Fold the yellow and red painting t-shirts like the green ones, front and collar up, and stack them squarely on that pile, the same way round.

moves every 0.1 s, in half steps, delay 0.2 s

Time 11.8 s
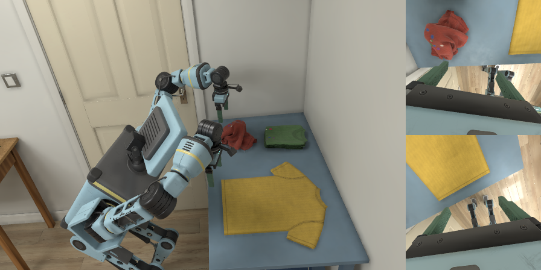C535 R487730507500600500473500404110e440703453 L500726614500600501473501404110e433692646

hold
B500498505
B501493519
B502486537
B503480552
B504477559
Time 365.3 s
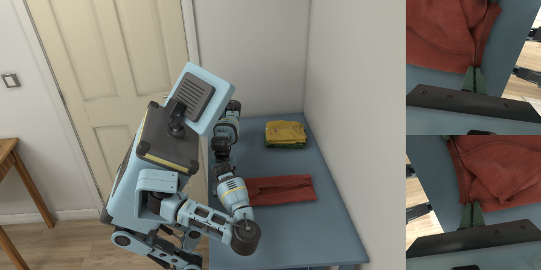C535 R497788523507599512600493499004e509745442 L498787558506599488400506500003e511737639

R474474499500500514500 L474474501500500514500
R474470499500498514500 L474470501500500514500
R482468500501498512500 L482466500499500512500
R492466501499500508500 L492466499499500508500
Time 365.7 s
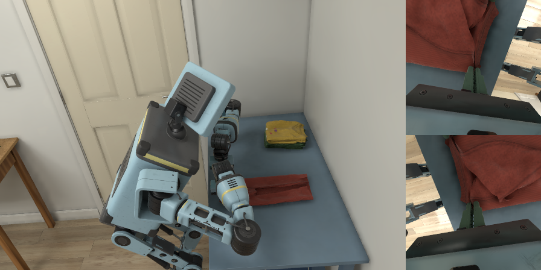C535 R491783522497599513600503499004e510743442 L492783558496599488400496500003e512735639

R502464500500500504500 L504464500
R508462501 L510462499
R514462500500500502500 L514464500
R516464500 L516466500
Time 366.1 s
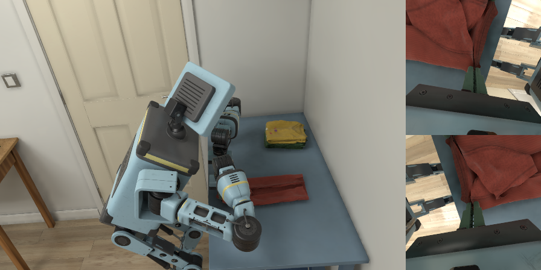C535 R490777522492599513600508500004e511740442 L491776558492599487400492500003e512732639

R518468500 L520468500
R520470500 L520470500
R524472501500500498500 L522472500
R526474499 L526474501
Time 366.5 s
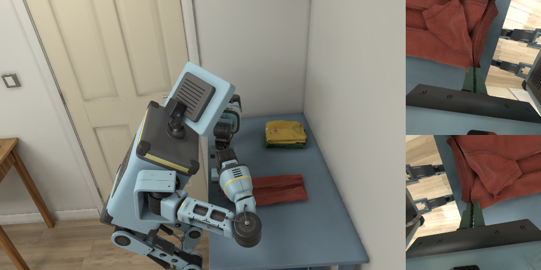C535 R493769522491599513600509500004e512735443 L494768558492599487400492500003e512728639

R528474499 L530476499
R530476499 L532478499500500498500
R532480499 L532480499e500484500
R530482499500500498500e500484500 L530482499e500484500
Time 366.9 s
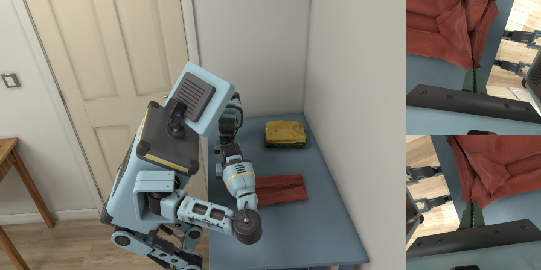C535 R499763522492599513600508500004e512731442 L500762558492599487400492500003e512725640

R524486501 L524486501
R518490500 L518490500
R510496499 L510496501
L504500500
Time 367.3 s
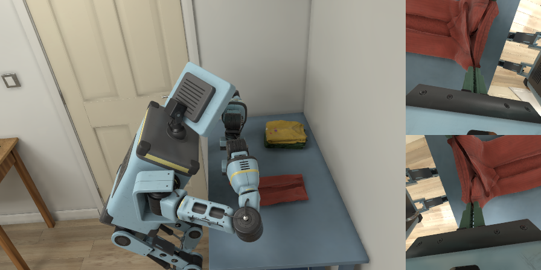C535 R506758522493599513600507500004e512729442 L506758558492599487400492500003e512722640

hold
hold
hold
hold
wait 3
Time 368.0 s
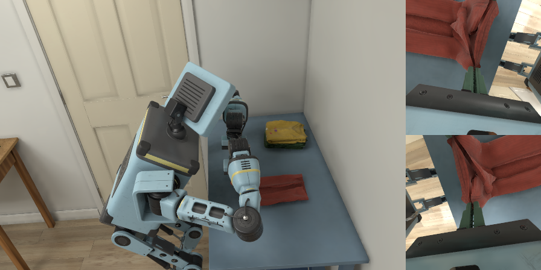C535 R507758522493599513600507500004e512728442 L508757558493599488400493500003e512722640

hold
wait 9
R508496501 L508494499
R518490500 L518488500
R530484499 L528484499
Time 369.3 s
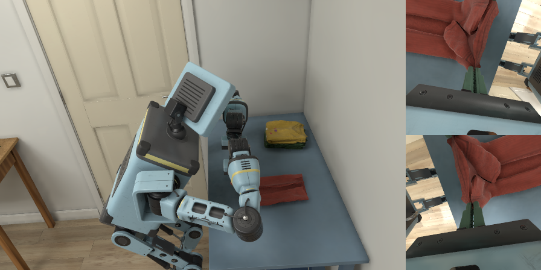C535 R507758522493599513600507500004e512728442 L508757558493599488400492500003e512722640

R538480500498502500500e502474504 L538482498500500498500
R544480501e500464500 L544482499
R546484499e500472502 L546482499
R548488499e502488504 L548488499
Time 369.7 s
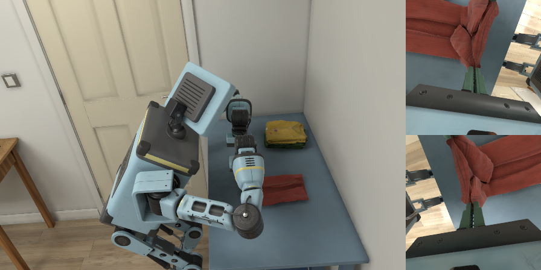C535 R514754522493599512600507499004e512726443 L515753558493599488400493500003e512720639

R548494499e503494508 L548494499
R548498499 L548498501
R550500499 L550500501
R550502501 L550502499
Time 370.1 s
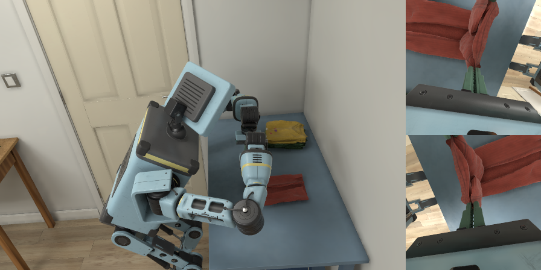C535 R525752522493599512600508499004e513722444 L525751558493599488400493501003e513719637

R550502501 L550502499502500500500
R550502499500500502500 L550502501502500502500
R550502499 L550502501
R550506499500500502500 L550506499
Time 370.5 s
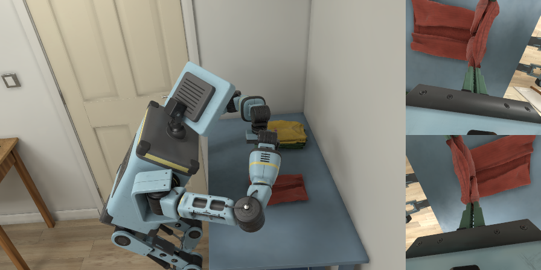C535 R536752523492599512600508499004e514722447 L536751558492599489400492500003e515720634

R548508499500500502500 L548508499500498502500
R546514499500500502500 L546514501500500504500
R546520499500500502500 L546520501e506500481
R546524499500500502500 L546524501500500502500
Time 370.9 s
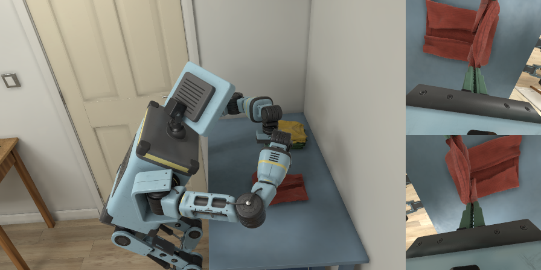C535 R547754522490599512599510499004e516722452 L547753558490599488401490500003e516720629

R544526501500500502500 L546524501500498504500
R542528501500500504500 L544528501
R542528501500500504500 L542530501500500502500
R540528498500500504500 L540530500500500504500
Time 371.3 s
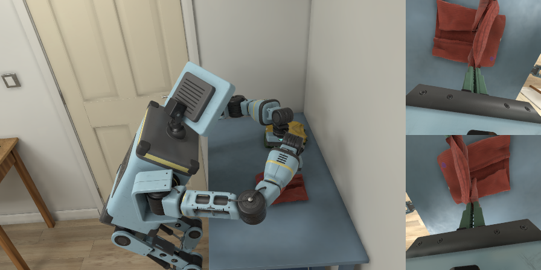C535 R557759523487598512599513499004e517724457 L558758558487598488401487500003e518722624

R538530500500500504500 L540530500501500506500
R538534500500502504500 L538532500501500506500
R538536500499502506500 L536536500500500504500
R534536500499500506500 L536538500500500504500
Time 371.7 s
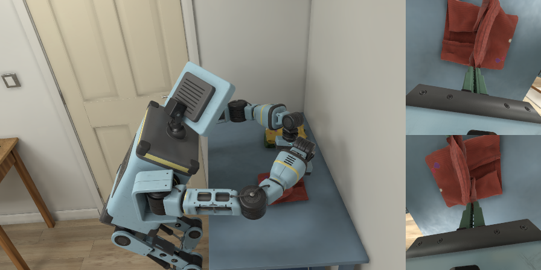C535 R567767523483598512599517499004e519727466 L568766558482598488402482500003e520725614

R532538499499500506500 L534536502501500506500
R530538497499500506500 L530536501501500506500
R526534499499500506500 L526536499501500506500
R520526500499500506500 L520528500501500506500
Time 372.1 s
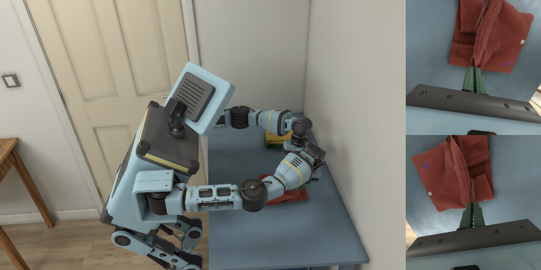C535 R574774523478597512598522499004e520728475 L574773559478597488402478500003e520727606

R512520499 L512520501
L506510503
R502504498
hold
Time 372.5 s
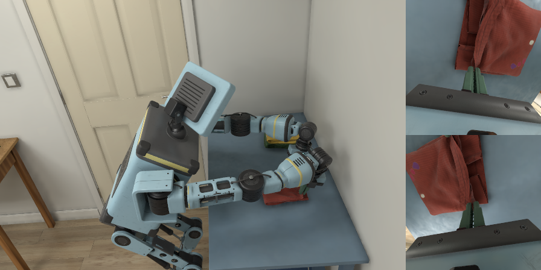C535 R577779523475596512597525499004e519728488 L578778559475596488403475500003e519728592

hold
hold
R500500500500500502500
hold
hold
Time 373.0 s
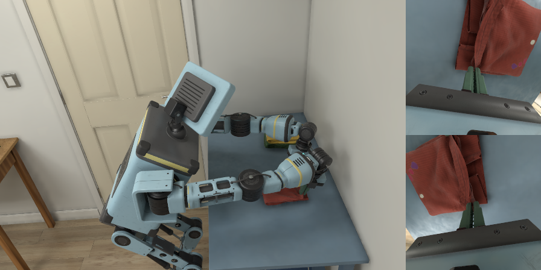C535 R578779523475596512597525499004e519728489 L578778559475596488403475500003e519728591

R498500498
hold
hold
L500500500
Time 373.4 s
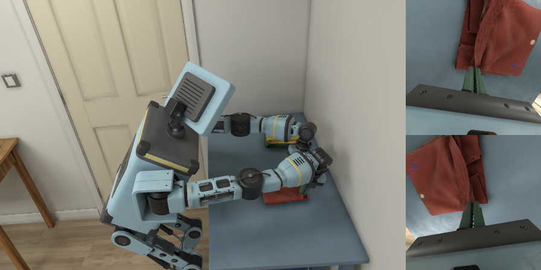C535 R577779523474596512597526499004e519728489 L578778559475596488403475500003e519728591

hold
R502502500 L502502500500500502500
R502504500 L504506500
R502506498 L502508498
R502508500500498500500 L502508500e494500481
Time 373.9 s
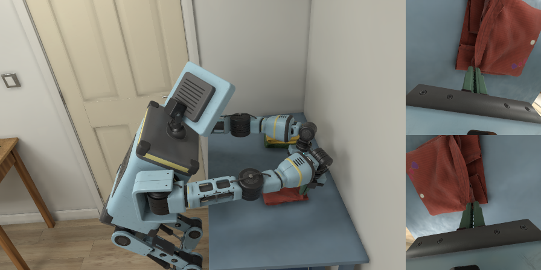C535 R578780523474596512597526499004e519728490 L578779559474596488403474500003e519727588

R502508502 L502506502e496500483
R502506500e491492547 Le497500488
R502504498e488488551 L500500500
hold
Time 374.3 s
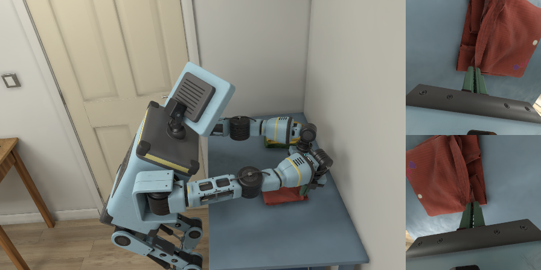C535 R578781523474596512597526500004e518728496 L579780559474596488403474500003e517727582

hold
hold
hold
R498500500
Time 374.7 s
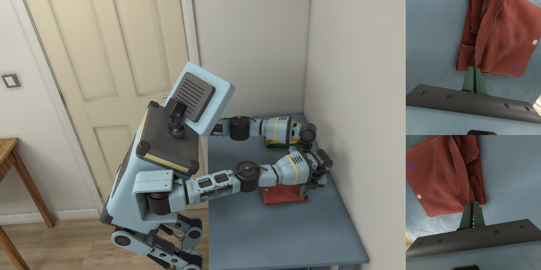C535 R578782523474596512597526500004e517727499 L579780559475596488403474500003e517727583

R500500500500500500510e501500492 L502502500500500500510
R506502501500500496505e512510449 L506502499498500496507e510506541
R504502500501500492517e518516409 L502504498499500492522e517512586
R498500502499500488500 L498504502499500488500
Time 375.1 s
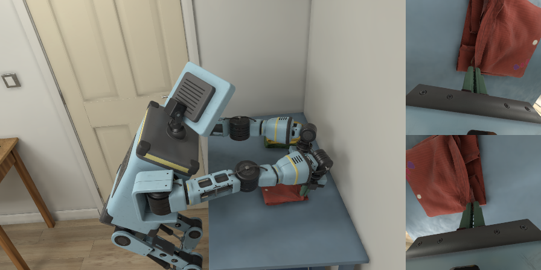C535 R578782523474596512597526500010e517727499 L579780559475596488403475500005e518727583

R494498501500500482500 L496502502498500482500
R494498501501500476520 L496498498499500476519
R494498501501500470500 L492498495499500472500
R493496507501500468514 L493498493499500470515
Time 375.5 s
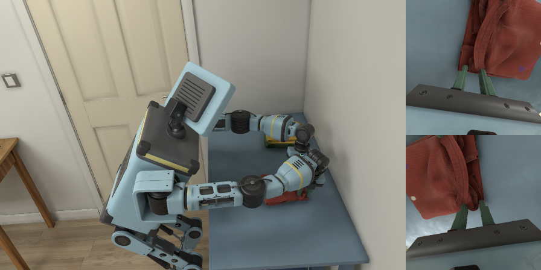C535 R578782523484598512599516499027e520730479 L579781559485598488401484500027e520730603

R495498513503498472500 L495498489497500472500
R502500516502498478500 L502500484496500477500
R514504516501500486500 L514504485498500486500
R525504513503500492500 L524504486499502492500
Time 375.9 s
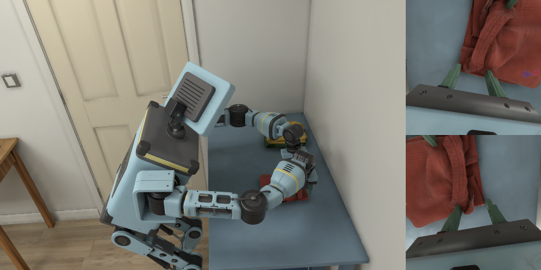C535 R577781524507599512600493500056e519733463 L578781557507599487400507500056e519731618

R529504507 L529502491498502496500
R532502503500500498500 L533502495
R534500504500500496500 L534502500500500498500
R536500502 L536502498
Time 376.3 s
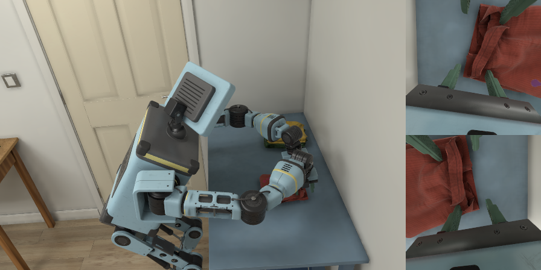C535 R582782526514598514599486499056e519733466 L582781555515598486401515500056e519732616

R538502498498500496500 L540502498500500496500
R538504498 L540502500
R538504500500500496500 L536502502500498496500
R530502499500500496500 L530502499
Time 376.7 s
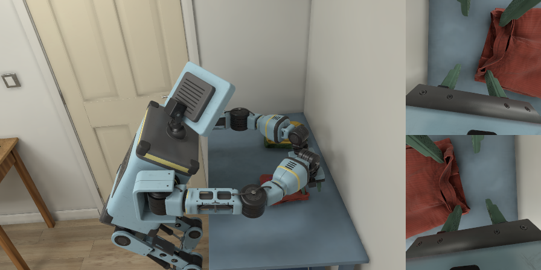C535 R590782527516598514599484500056e520732473 L591782554516598486401516501056e520732608

R518500498 L520500500498500496500
R508496497500500496497 L510496501498500496497
R502490496500500496497 L503492508
R499482488 L499482512500500498500
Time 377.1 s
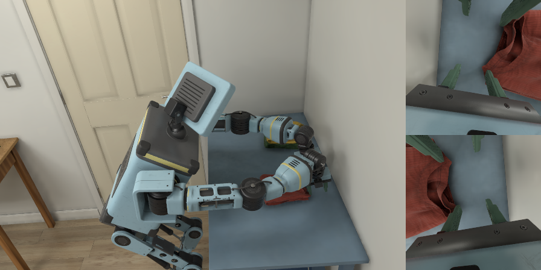C535 R596783527518597514598482500055e520732480 L597782555518597485402519500055e520731601

R500474482502500500500e499484476 L498476516
R498470482e501480472 L498472518498502498500e499482528
R496470479500500498500 L496468520
R496470481500500498497 L494468519498500500497
